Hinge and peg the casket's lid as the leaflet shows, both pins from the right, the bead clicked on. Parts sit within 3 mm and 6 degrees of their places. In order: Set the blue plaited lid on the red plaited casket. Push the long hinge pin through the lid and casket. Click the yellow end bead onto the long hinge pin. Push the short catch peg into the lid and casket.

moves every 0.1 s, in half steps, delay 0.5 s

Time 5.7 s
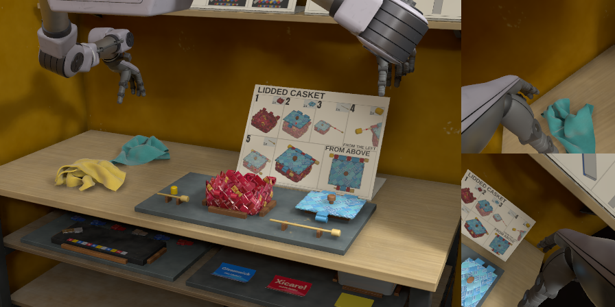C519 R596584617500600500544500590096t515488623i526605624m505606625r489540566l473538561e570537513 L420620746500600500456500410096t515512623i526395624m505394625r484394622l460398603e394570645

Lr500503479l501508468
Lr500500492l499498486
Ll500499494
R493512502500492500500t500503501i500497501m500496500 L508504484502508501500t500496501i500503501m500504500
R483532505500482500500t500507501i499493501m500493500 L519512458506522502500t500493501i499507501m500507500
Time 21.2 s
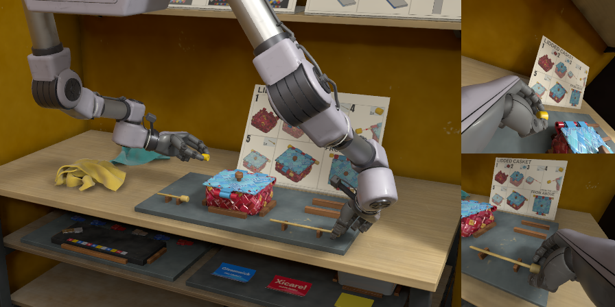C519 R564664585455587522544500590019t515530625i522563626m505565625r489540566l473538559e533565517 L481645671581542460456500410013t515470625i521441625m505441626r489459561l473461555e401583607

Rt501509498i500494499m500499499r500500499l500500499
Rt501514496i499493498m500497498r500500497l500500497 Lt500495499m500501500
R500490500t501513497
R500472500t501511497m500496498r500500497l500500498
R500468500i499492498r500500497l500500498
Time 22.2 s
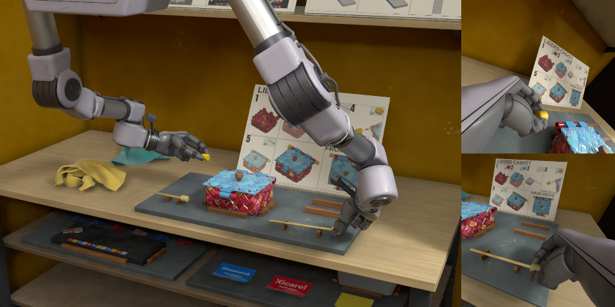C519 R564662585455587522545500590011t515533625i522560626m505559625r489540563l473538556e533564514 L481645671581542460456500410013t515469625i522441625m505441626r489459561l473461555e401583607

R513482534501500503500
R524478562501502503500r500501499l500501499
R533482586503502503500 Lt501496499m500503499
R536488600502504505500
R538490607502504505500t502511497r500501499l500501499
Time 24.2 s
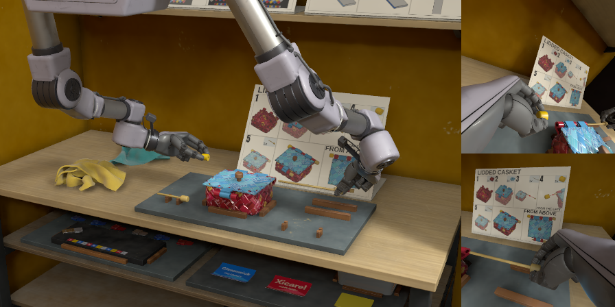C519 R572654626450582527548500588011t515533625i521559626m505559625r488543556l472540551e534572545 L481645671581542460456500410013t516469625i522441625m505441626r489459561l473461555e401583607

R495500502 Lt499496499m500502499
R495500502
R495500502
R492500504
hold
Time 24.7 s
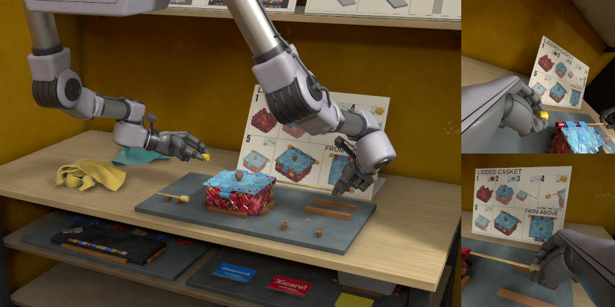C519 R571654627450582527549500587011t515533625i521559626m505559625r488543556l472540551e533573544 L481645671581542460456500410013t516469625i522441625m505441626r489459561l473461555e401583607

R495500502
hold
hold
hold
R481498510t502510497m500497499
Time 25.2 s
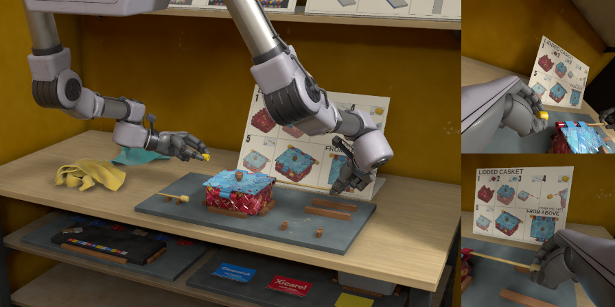C519 R569654627450582527549500587011t515533625i521559626m505559625r488543556l472540551e532574544 L481645671581542460456500410013t515469625i522441625m505441626r489459561l473461555e401583607

R459498519i499493497
R444500526t502509498r500500501
R443502528502498501500t502508498m500498499l500500501
R444500531
R442500530i499494498r500500501l500499501
R439500529
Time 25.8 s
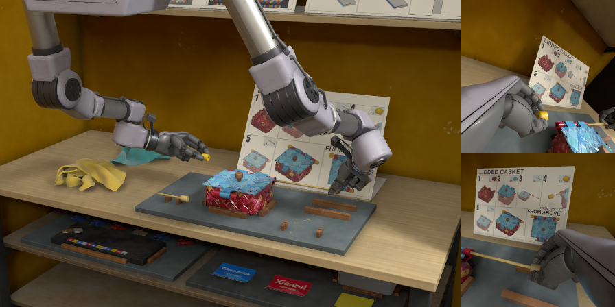C519 R567653629451583527549500587012t515533625i521559626m505559625r488543556l472540551e529575543 L482645671581542460456500410013t515469625i522441625m505441626r489459561l473461555e401583607

R440500529r500499501
R443500528
R445500529r500500501l500500501
R451500525r500500501
R463500519t501508498 Lt501496499
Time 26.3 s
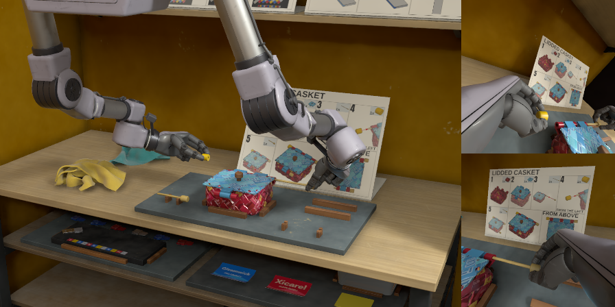C519 R553654635450582527548500588012t515532625i521559626m505559625r488543557l472540552e520579544 L482645671581542460456500410013t515469625i522441625m505441626r489459561l473461555e401583607

R480500510
hold
hold
hold
Rt501504499i500497499m500499500 L503506499t501490497i500505499m500505498
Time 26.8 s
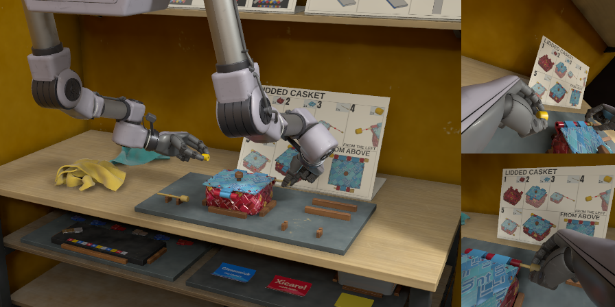C519 R539654642450582527548500588012t515532625i522559626m505559625r488542558l472539553e508582547 L481645671581542460456500410013t515469625i522441625m505441626r489459561l473461555e401583607

Rt500499500i500499500m500499500 L508512496t502480493i499510497m500509495r500500499l500500499
Ri500501500m500501500 L510514495t503473489i499514495m500513493r500499498l500499498
L510514495r500499497
Rt500499500i500501500m500502500 L510514495t503473489i499514494m500514494l500499498
R503500499i500501500m500502500 L510514495r500499497l500499498
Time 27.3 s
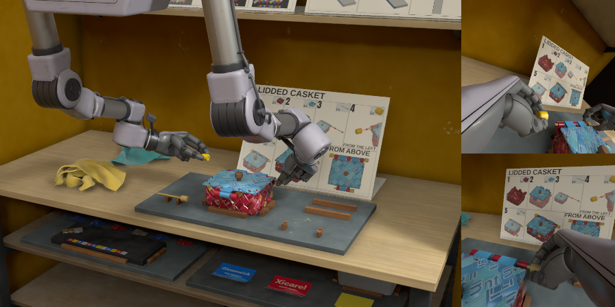C519 R536654643450582527548500588012t515532625i522559626m505559625r488542559l472539553e506582548 L482646671581542460456500410013t516469624i521441625m505441626r489459561l473461555e401583607

R515500495504498508500t500495500i500505500m500505500 L510514495498502499500t502474489
R526500488508496518500t500496500i501506500m500505500r500499504l500499503 L510514495
R536500488511494521500r500499505l500499504 L512514496
R534500493511494521500t500500499r500499505l500499504 L512514496
R528498506508496513500r500499503l500499503 L508514495500500500500
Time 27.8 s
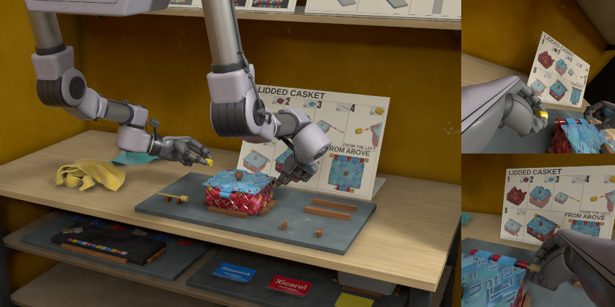C519 R536654643450582527548500588016t515530625i522561626m505561625r488542559l472539553e506582548 L484649669581542460456500410010t516467624i521442625m505442626r488458558l472460553e403582609

R521498518r500499502 L510510495
R508500520i500499499 L513508494
R500500519r500500501l500500501 L515506495
R491500512 L515502493
R488500510 L513500492
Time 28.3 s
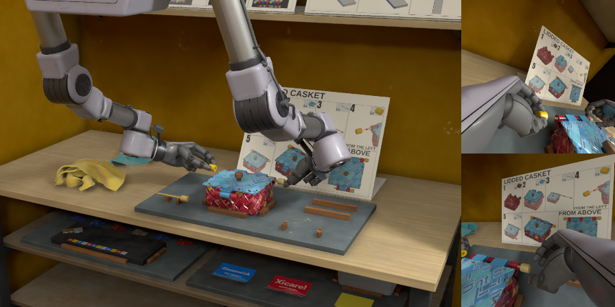C519 R542654642438572531544500590025t515527624i522567626m505566625r489540564l473538557e517580549 L487653668581542459455500411010t515467624i521443625m505442626r488457556l472460552e405581613

L508500495
L503500497
hold
hold
L500502500499500497500
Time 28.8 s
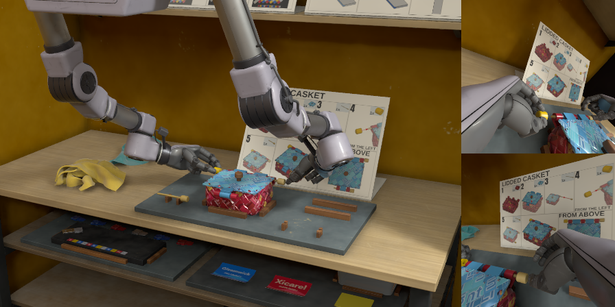C519 R543653646437571531544500590024t515527624i522566625m505566625r489540566l473538559e519579554 L491654666581541459455500411010t515467624i521443625m505442626r488457556l472460552e409581615

L503502497498500493500
L506502496497500490500
L508500495
L510500495497500497500
L510500495
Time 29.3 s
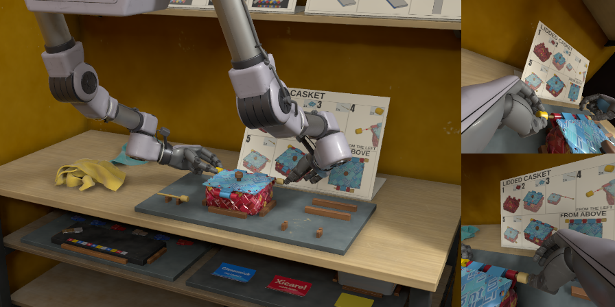C519 R542653646437571531544500590024t515527624i522566625m505566625r489540566l473538559e519579555 L491654666581541459455500411010t515467624i521443625m505442626r488457556l472460552e409581615

L510500497500500500500
L508500495
L508500495
L506500496
hold
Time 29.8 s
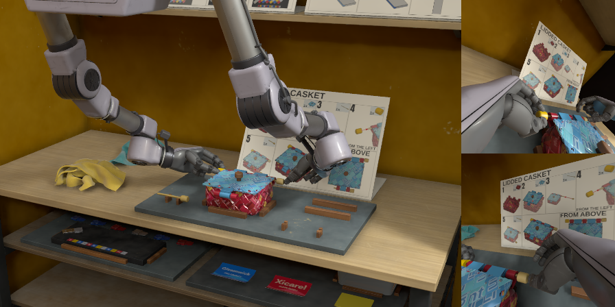C519 R542653646437571531544500590024t515527624i522566625m505566625r489540566l473538559e519579555 L493654665583536458455500411010t515467624i521443625m505442626r488457556l472460552e410580618

hold
hold
hold
R495500502 L503500499t503472489i499515494m500516492l500500499
R489500507 L505500498t503472488
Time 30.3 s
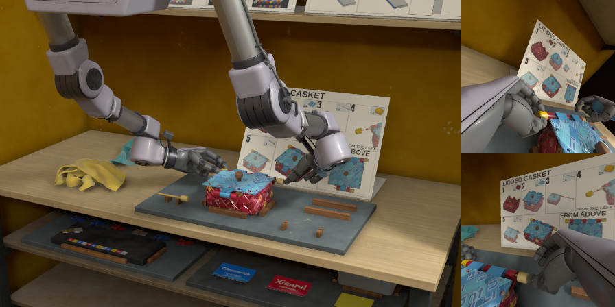C519 R542653646437571531544500590024t515527624i522566625m505566625r489540566l473538559e519579554 L495654664583536458455500411010t515467624i521443625m505442626r488457556l472460552e411579618

R487500508 L508500496
R485500507t502500501 L511498493
R485502505t504500501 L513498492
R485504505t506500501 L514498490
R485504505501502503500t507500501
Rt508500501
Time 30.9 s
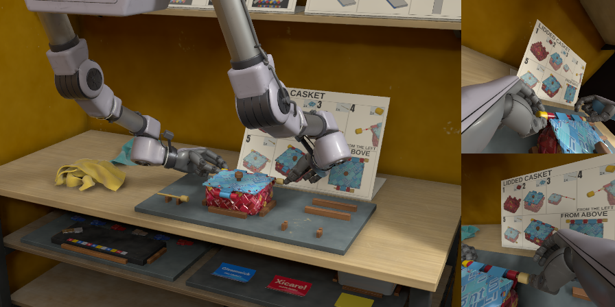C519 R542653647437571531544500590024t512527624i522566625m505566625r489540566l473538559e518579555 L495654664583537458455500411010t515467624i521443625m505442626r488457556l472460551e411579618

Rt509500501
Rt510499501
Rt511499501 L512498491
R492502504t512499501 L506498494
R500502500 L501500498
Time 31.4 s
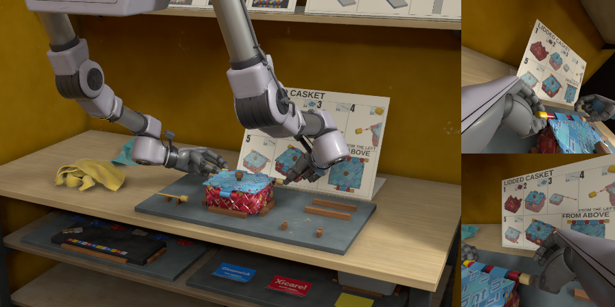C519 R541653647438572531544500590024t510528624i522566625m505566625r489540566l473538559e518579555 L496654664583537458455500411010t514467624i521443625m505442626r488457556l472460551e412579617

R508502496t511500500 L498500499
R515502493 L497500503t506471488
R526502486t504501500 L497500501
R531500484t498500500 L497500501
R524500487t493500500
Rt493500500
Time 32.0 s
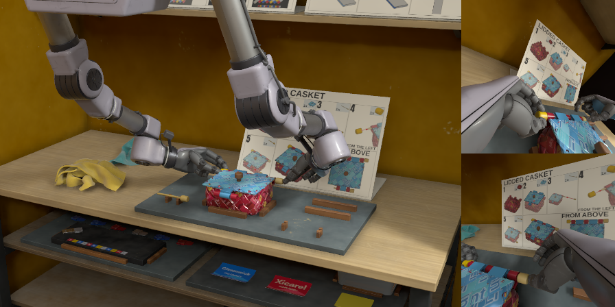C519 R542653647437572531544500590025t516527625i522566625m505566625r489540566l473538559e519579555 L495654664583537458455500411010t514467624i521444625m505442626r488457556l472460551e411580618

hold
hold
R498474493499494491500t499499500i500502501m500501500 Lt502478492i499511496m500512495
R496448488500488483500t499498500m500502500 Lt501492498i500504499m500504498
R487440483501482473500i500502500 Lt500501500i500499500m500500499
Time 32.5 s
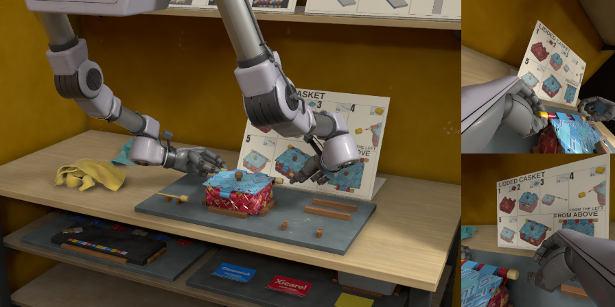C519 R548653644437571532545500590024t518527625i522566625m505566625r489540566l473538559e523578554 L495654664583536458455500411010t516467624i521443625m505442626r488457556l472460551e411580618

R476448485501480468500 Lm500499500
R464466487501478467500
R455484490501478467500 Lt500500499i500499500m500499500
R450494491501478467500 Lt500502500i500497500m500497500
R450494491501478467500 L495500502t500506500i501493500m500491499r500501503l500501502
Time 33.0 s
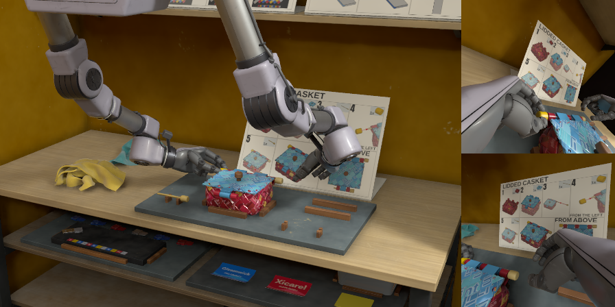C519 R547647642441576528539496592027t515526625i522568626m505568625r489540566l473538559e521579546 L494654664583536458455500411011t516468624i521442625m505442626r488457556l472460551e411580618

R452494491501476467500 L474494512503496499500t500506500i501491500r500502506l501502505
R450496491500476466500 L453482523507492498500t500503500i501494500m500495499r500503507l501503506
R446498489500478466500 L451462523520478499500m500499500r500501505l500501505
R449498488501478467500 L466444513532466499500t500499500r500500504l500500504
R452496487502476465500 L486440491539458497500
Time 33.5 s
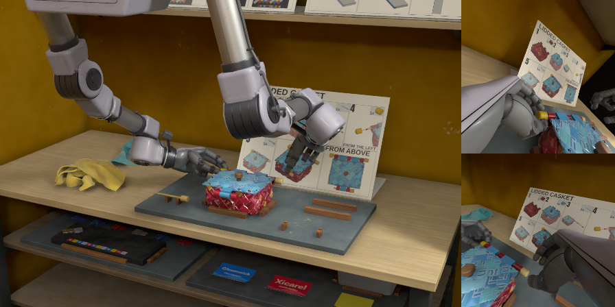C519 R538641639463591520519486597028t515525625i522569625m505568625r489540566l473538559e508581540 L494654664583536458455500411017t516471624i522439625m505438626r488457556l472460551e411580618

R454496487501478467500 L499448478540456495500
R454496492501480468500 L510458474538458495500
R457498491500482470500 L511466470536462496500t499500500
R470500494500488481500 L507478481524474498500
R490500498501494492500 L502490494511488498500
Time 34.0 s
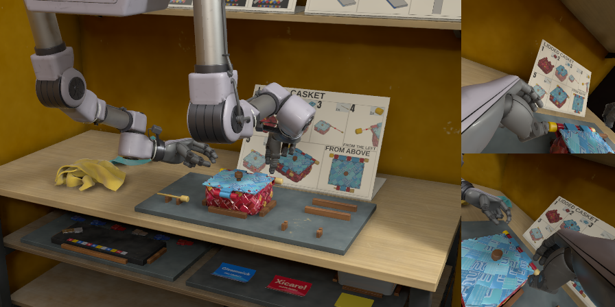C519 R526640635489598516493483598028t515525625i522569625m505568625r489540566l473538559e490582538 L485646669589541480471516406028t516475624i522432625m505432625r489460565l473462559e401583598

hold
hold
hold
B500504496
R500500500 B500512488
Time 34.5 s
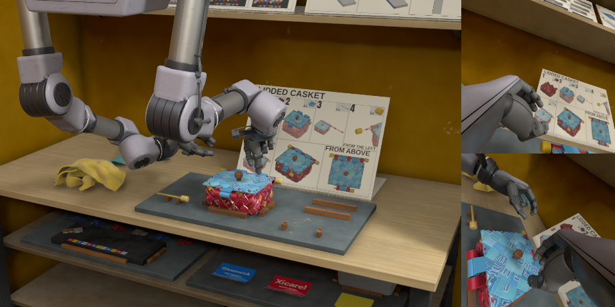C519 R517640633509598517475486596028t515525625i522569625m505568625r489540566l473538559e475581539 L486637665590540518499542409028t515475624i522432625m505432625r489460566l473462559e400582587

B500522477
B501533467
B501542458
B502551448
B502558441
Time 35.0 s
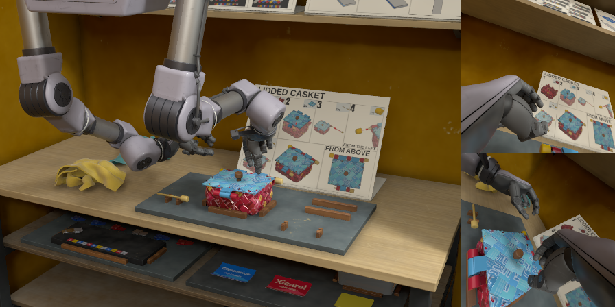C519 R518639633510598517475486596028t515525625i522569625m505568625r489540566l473538559e475581539 L487637665590539518500543410028t515475624i522432625m505432625r489460566l473462559e400582587

B503564435
B503568431
B504570429
R503500499498500499500 B504572427
B504571427
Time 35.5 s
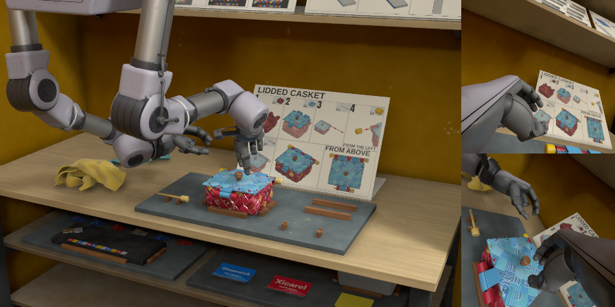C519 R508639631512598516489486598028t515525625i522569625m505568625r489540566l473538559e449581545 L483637667592539505487543411028t515475624i522432625m505432625r489460566l473462559e383582606

B504570428
L500500500 B503566432
B503561439
B502554445
B502547452
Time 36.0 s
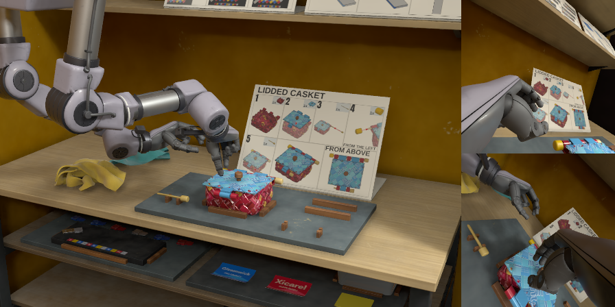C519 R492640631515598512514486598028t515525625i522569625m505568625r489540566l473538559e413581563 L476637672590539482465543417028t515475624i522432625m505432625r489460566l473462559e364582638

B501539460
B500530469
B500518481
B500508491
hold
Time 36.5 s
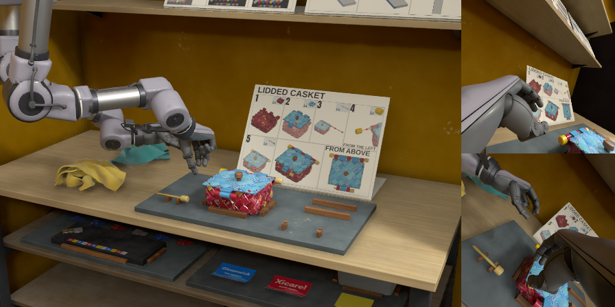C519 R479640634517598508534486593028t515525625i522569625m505568625r489540566l473538559e390581581 L472637677585539463448543426028t515475624i522432625m505432625r489460566l473462559e356582663

hold
hold
hold
R494528504
R488560509
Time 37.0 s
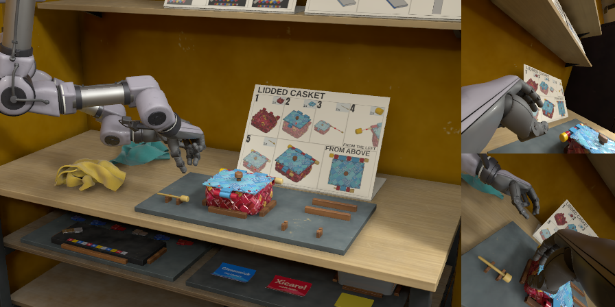C519 R474640636518598506543486589028t515525625i522569625m505568625r489540566l473538559e380581592 L471637680580539455441543432028t515475624i522432625m505432625r489460566l473462559e354582677

R483584513
R485584512
R491570507
R497550503
R497536501
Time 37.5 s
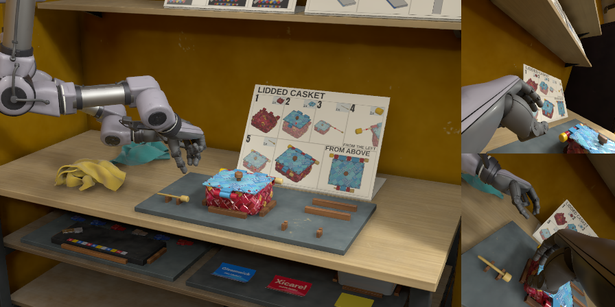C519 R473643636518598506543486589028t515525625i522569625m505568625r489540566l473538559e380581592 L471637680581539455441543431028t515475624i522432625m505432625r489460566l473462559e354582677

R500528500
R500516500500502500500
R501504498
hold
hold
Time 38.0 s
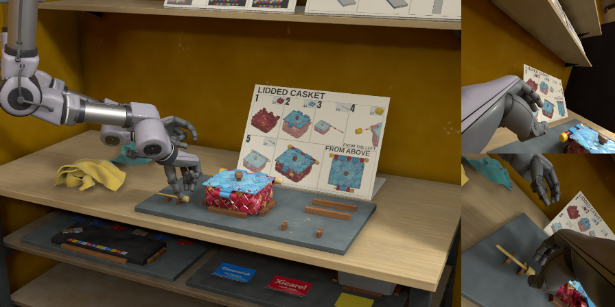C519 R470660638518598506543486589028t515525625i522569625m505568625r489540566l473538559e383581593 L471637680581539455441543431028t515475624i522432625m505432625r489460566l473462559e354582677

Rt500504500i500499500m500498500
Rt500507500i500495500m500494500
Ri499492500m500491500
Rt500506500i500495500m500494500
Rt500505500i500495500m500495500
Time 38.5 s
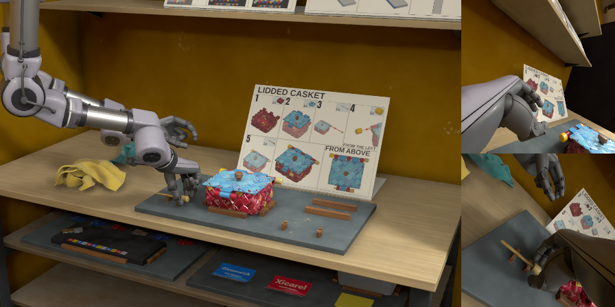C519 R470664638518598506544486589028t515525625i522569625m505568625r489540566l473538559e385582593 L471637680581539455441543431028t515475624i522432625m505432625r489460566l473462559e354582677

Rt501507498i500497499m500497498
Rt502518493i499492497m500491495r500501498l500500498
Rt503526489i499488495m500487493r500500497
R500498500t503523491i499489496m500488495r500500497l500500497
R499482502t503523491i499488496m500487495r500500497
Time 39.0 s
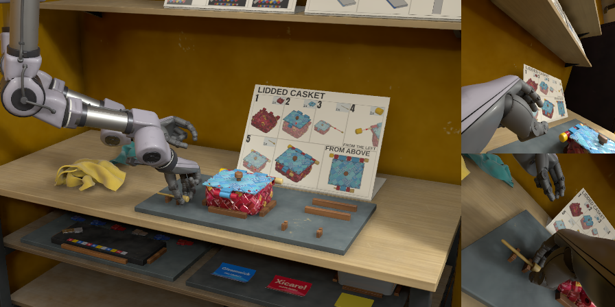C519 R470664638518598506544486589014t515532625i522562626m505561626r489540566l473538559e385582593 L471637680581539455441543431028t515475624i522432625m505432625r489460566l473462559e354582677

R499466502t503524490m500487494r500500497l500500498
R500470500t502518493i499491497m500490495r500500497l500500498
Rt502517494m500490496r500501497l500500498
Ri499492497r500501497l500501498
Rl500501498
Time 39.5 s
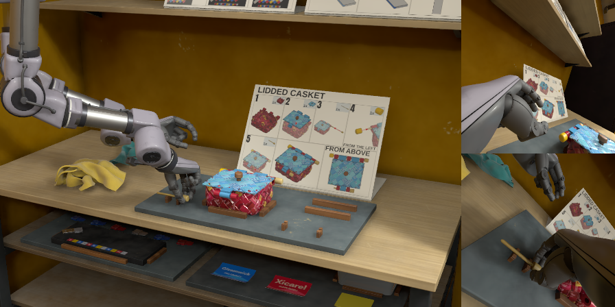C519 R470663638518598506544486589011t515535624i522560625m505560625r489540563l473538557e385582593 L471637680581539455441543431028t515475624i522432625m505432625r489460566l473462559e354582677

R500496500t502517494r500501498l500501498
R504472495501500498500
R510446489499500497500
R533434474r500501499l500501499
R559442460499502497500t502519493i499491497m500489495
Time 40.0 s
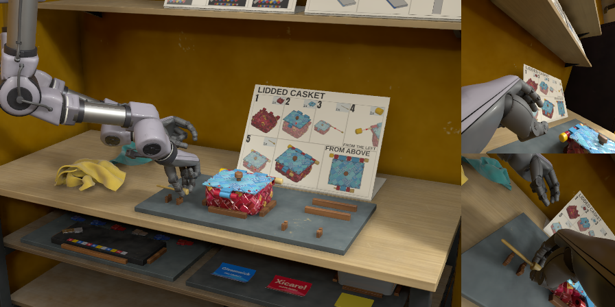C519 R470659638518598506544486589011t515534624i522560625m505560625r488541557l473538553e382581593 L471637680581539455441543431028t515475624i522432625m505432625r489460566l473462559e354582677

R583464447t503521492i499490497m500488495l500501499
R596486441t502516495i499492498m500490496
R600498441
R600498441
R600498441i499493498m500491496
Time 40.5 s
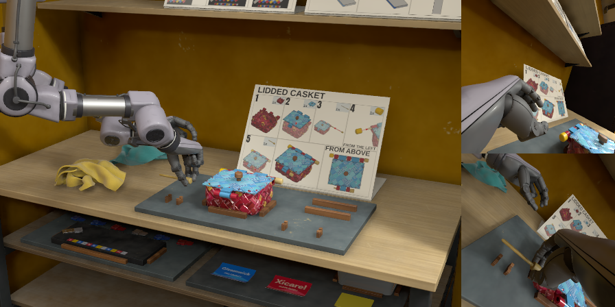C519 R475648635520598506544486589011t515534624i522560625m505560625r488543556l472539551e381581591 L471637680580539455441543432028t515475624i522432625m505432625r489460566l473462559e354582677

R600500441t502515495m500492496
R598500442t502517494
R595502443t502518494i499492497m500490496
R585514452t502519493i499491497m500490495
R570528466
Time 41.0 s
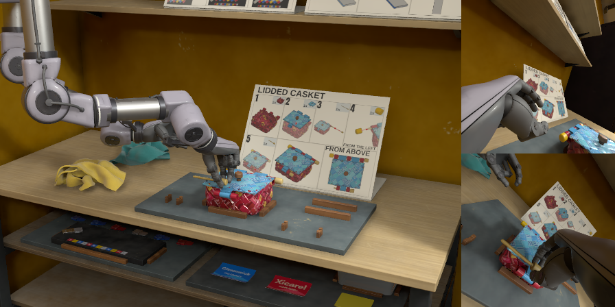C519 R502645618520598506544486589011t515534624i522560625m505560625r488543556l472540551e408582574 L471637680581539455441543431028t515475624i522432625m505432625r489460566l473462559e354582677

R539538486
R512540502
R497528509t502520493m500489495
Rt502514496i500494498m500492497
hold
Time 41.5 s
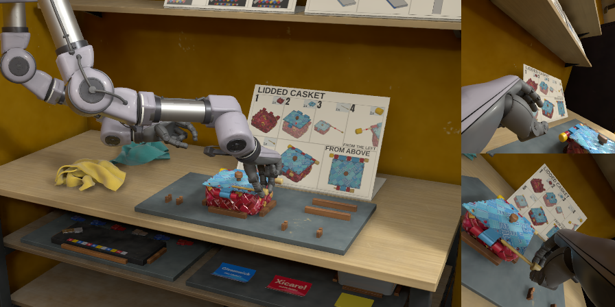C519 R525648606520598506544486589011t515534624i522560625m505560625r488543556l472540551e432576571 L471637680581539455441543431028t515475624i522432625m505432625r489460566l473462559e354582677

R501500498
R500502500498500499500
R500500500
Rt501513496m500493497
hold
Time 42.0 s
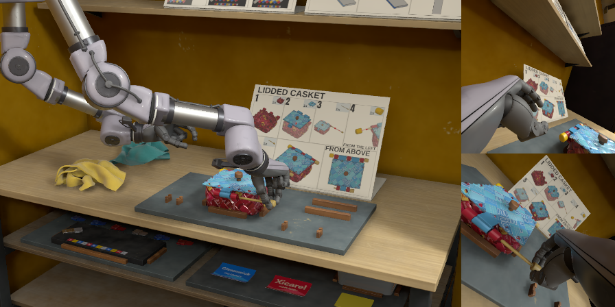C519 R527654606520598506544486589011t515534624i522560625m505560625r488543556l472540551e436575575 L471637680581539455441543431028t515475624i522432625m505432625r489460566l473462559e354582677

Ri500495498
R496500501
R494500500502502501500
R493502502i500494498m500492496
R495500502t502514495
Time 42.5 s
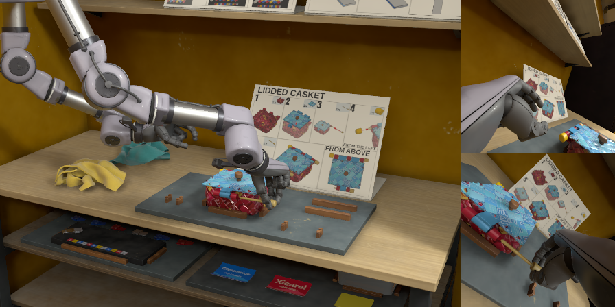C519 R527654606521598505544486589011t515534624i522560625m505560625r488543556l472540551e436575575 L471637680581539455441543431028t515475624i522432625m505432625r489460566l473462559e354582677

R495500502
R495500502t502515495i500493498
R495500502t502516495m500491496
R497500503t502517494i499492497
R492500504
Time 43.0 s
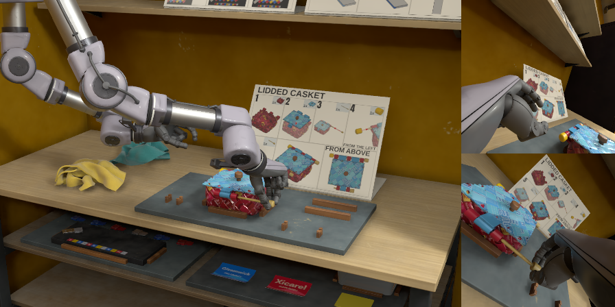C519 R525654606521598505545486588011t515534624i522560625m505560625r488543556l472540551e434575574 L471637680581539455441543431028t515475624i522432625m505432625r489460566l473462559e354582677

R490500505
R490500505m500490496
R490500505
R490500505
R490500505
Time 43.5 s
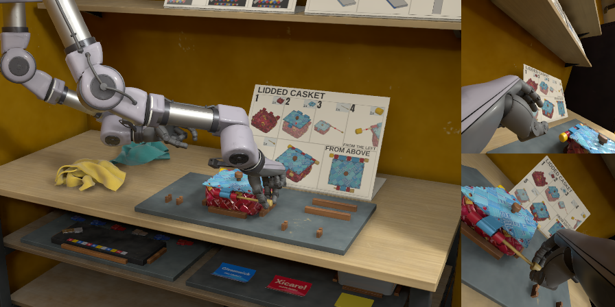C519 R524654607521598505545486588011t515534624i522560625m505560625r488543556l472540551e433576574 L471637680581539455441543431028t515475624i522432625m505432625r489460566l473462559e354582677

R490500505
R492500505
hold
R497500501
hold
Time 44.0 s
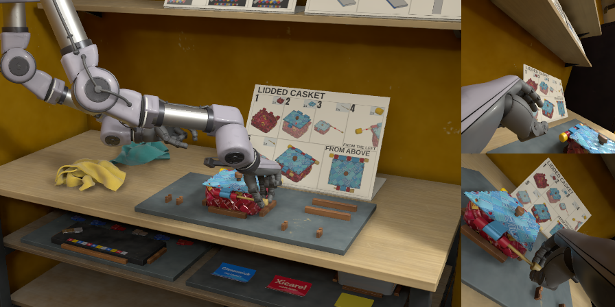C519 R521654608520598505545486588011t515534624i522560625m505560625r488543556l472540551e430577574 L471637680581539455441543431028t515475624i522432625m505432625r489460566l473462559e354582677

hold
R516500491
R531500484
R536498483498502495500
R526498488495504492500
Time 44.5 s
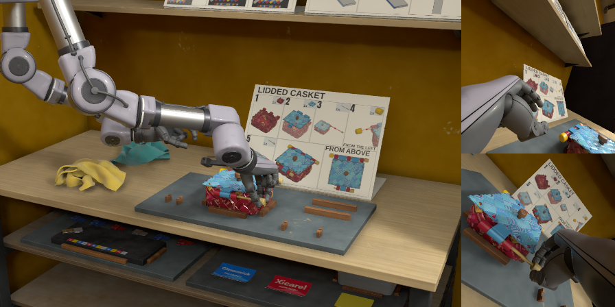C519 R520654609521598505545486588011t515534624i522560625m505560625r488543556l472540551e428578574 L471637680581539455441543431028t515475624i522432625m505432625r489460566l473462559e354582677

R510500495496504494500
hold
hold
hold
hold
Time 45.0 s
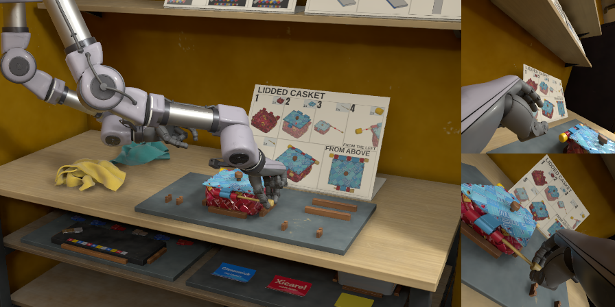C519 R526654606523597504545486588011t515534624i522560625m505560625r488543556l472540551e433576574 L471637680581539455441543431028t515475624i522432625m505432625r489460566l473462559e354582677

R497502501501496503500
R497502501503494503500
R495500502
R492500504
R492502504
R495502502
